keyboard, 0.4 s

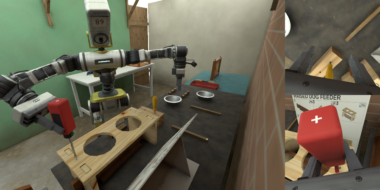R -254 245 347, 80 58 -14, -17 -1 -99, 42. L 212 298 786, 0 100 1, -16 1 -99, 72. Base. Camera 561, -2 40 91, 100 4 0

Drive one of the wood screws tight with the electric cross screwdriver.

R> d2 f6 x10
